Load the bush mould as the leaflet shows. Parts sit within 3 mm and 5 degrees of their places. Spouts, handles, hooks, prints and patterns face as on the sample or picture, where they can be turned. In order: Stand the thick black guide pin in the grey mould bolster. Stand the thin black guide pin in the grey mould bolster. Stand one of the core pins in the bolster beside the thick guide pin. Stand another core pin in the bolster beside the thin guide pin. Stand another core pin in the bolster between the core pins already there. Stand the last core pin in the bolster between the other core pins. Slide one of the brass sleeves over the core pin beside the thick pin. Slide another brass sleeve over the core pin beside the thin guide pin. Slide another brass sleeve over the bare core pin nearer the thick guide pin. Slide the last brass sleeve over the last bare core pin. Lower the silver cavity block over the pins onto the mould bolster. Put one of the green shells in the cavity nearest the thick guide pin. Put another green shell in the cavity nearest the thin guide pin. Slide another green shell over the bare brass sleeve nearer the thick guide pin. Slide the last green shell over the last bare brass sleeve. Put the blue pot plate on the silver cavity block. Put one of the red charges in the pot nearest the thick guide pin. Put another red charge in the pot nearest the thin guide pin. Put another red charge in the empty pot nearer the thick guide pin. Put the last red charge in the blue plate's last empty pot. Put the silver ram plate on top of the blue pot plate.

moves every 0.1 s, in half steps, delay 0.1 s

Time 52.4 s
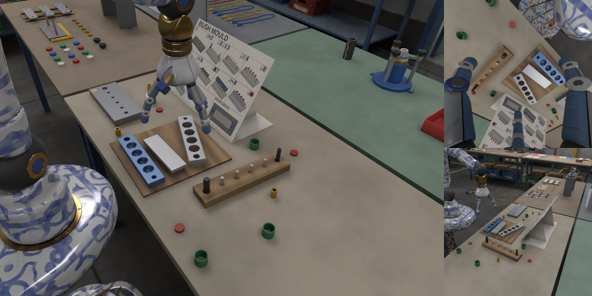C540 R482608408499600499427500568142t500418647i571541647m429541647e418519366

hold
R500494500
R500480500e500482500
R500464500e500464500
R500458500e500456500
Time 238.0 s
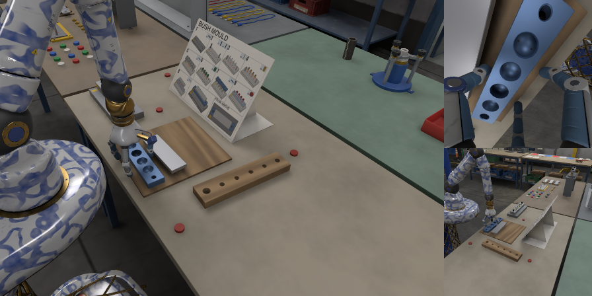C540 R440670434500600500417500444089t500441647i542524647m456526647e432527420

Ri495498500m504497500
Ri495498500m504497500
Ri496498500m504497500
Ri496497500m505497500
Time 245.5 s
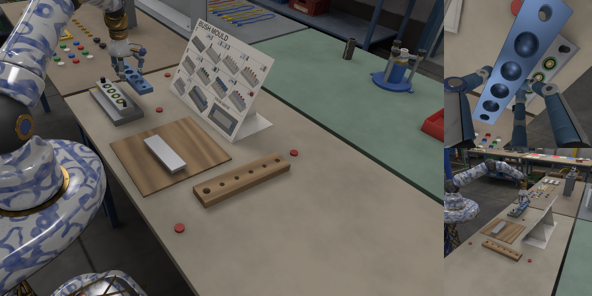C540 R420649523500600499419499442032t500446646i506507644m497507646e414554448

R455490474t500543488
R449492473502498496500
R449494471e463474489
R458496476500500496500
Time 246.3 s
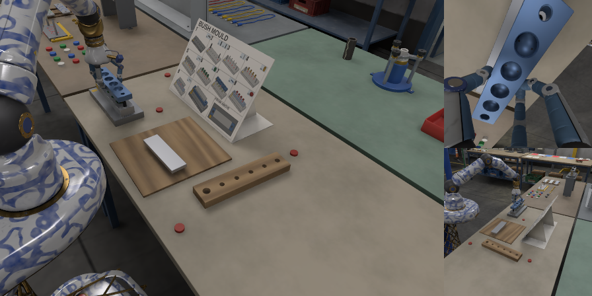C540 R404652514502600500419502441032t500446646i506507644m497507646e404546444

R500516500
R500514500
R499510497
R499500497
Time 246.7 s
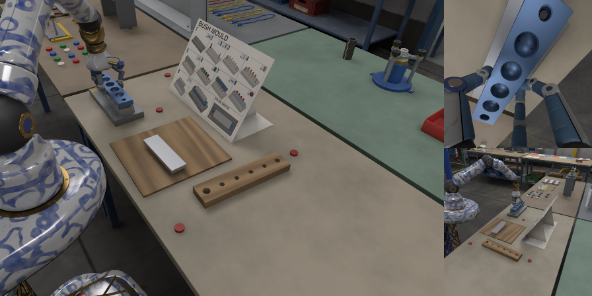C540 R404658514503600500419502441032t500446646i506507644m497507646e404549446

hold
hold
R500494500
R500502500500500500500t500535492i470479470m532477465
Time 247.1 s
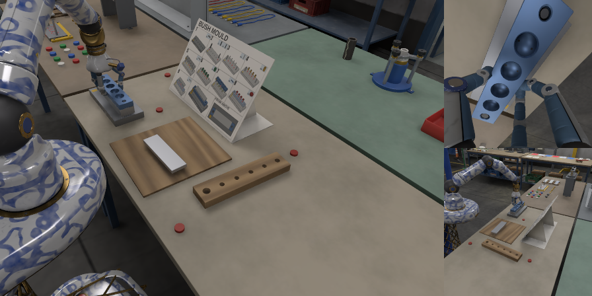C540 R404658514502600500419502441030t500447646i505507644m498507645e404550446

Rt500531495i479484483m525481476
Rt500511503i504499503m497498501
Rt500488505i543521509m457521508
R499502497t500475500i563533503m438532503
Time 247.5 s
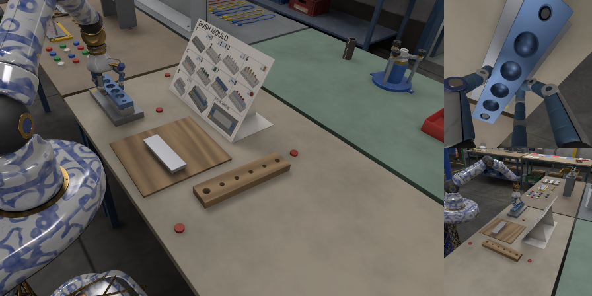C540 R404659514502600499419501441032t500446647i506507644m497507646e405550447

Rt500474497m443529498
Ri532517493
Rt500497499m484508494
Rt500499500m492504497
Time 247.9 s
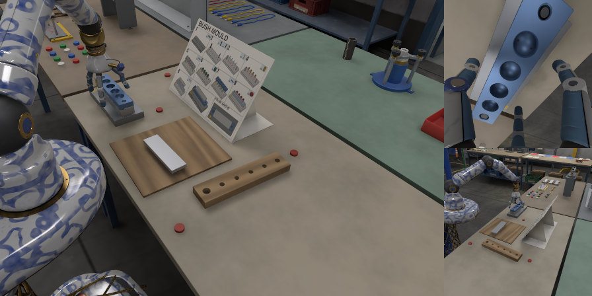C540 R403659514502600500419502441131t500421648i563537650m440536651e404550447

Rt500499500i502501499
Rt500498499
R500498500t500504500i498499500m502498500
R500486500t500512500i493496500m508495500
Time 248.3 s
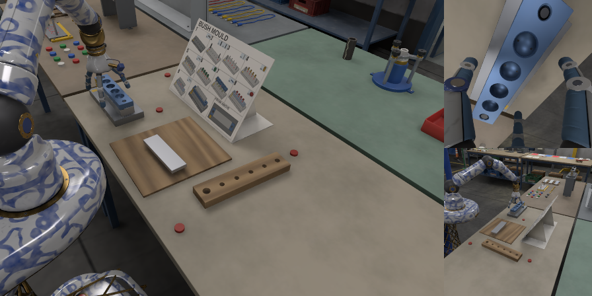C540 R403659514503600500419502441142t500419647i571541647m429541647e404550447

R501472498t500512500i490495500m510494500
R504460491500506500500t500509499i491495499m510495499
R507456481500514500500t500506499i491495499m510495499
R513470464500524500500t500505500i491495500m510494500
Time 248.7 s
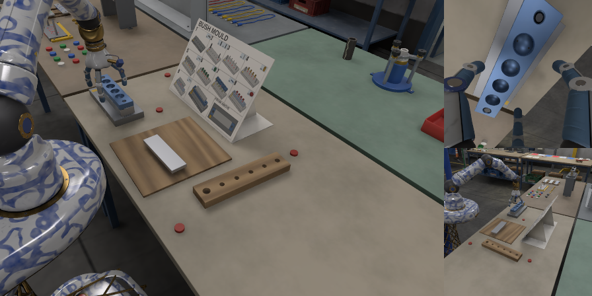C540 R404655513503600500419502442126t500431647i562536647m438536647e404547445

R519488451499532502500t500505500i490494500m511493500
R522496446499536502500t500506500i489494500m511493500
R522498444499536502500t500507500i490494500m511494500
R521498443499534502500t500508500i490494500m511494498
